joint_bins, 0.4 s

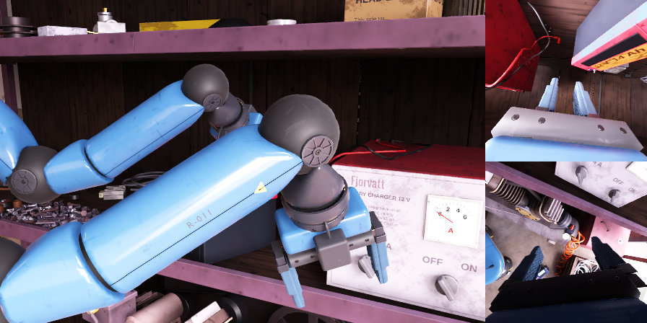R joints 8 30 91 20 -98 104, 671 -224 961, 40 28 -87, 90 -31 31, 94. L joints -21 35 88 -42 -90 45, 709 137 1050, 62 48 -62, -61 79 0, 32. Torso joints 654. Camera 401 -655 1216, 32 93 -21, 95 -32 0

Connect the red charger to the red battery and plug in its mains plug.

128 128 128 128 128 128 255 128 138 135 127 115 116 86 99
